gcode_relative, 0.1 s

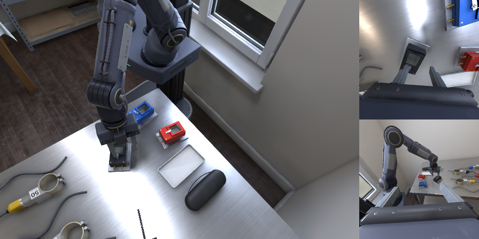R 393 -45 371, -17 93 -32, 98 14 -13, 110. L 465 414 70, 9 20 -98, -91 41 0, 55. Camera 586 715 712, -43 -34 -84, -69 72 6

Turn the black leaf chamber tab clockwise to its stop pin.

T2 G91 G1 X-0.1 Y-2.1 Z7.8
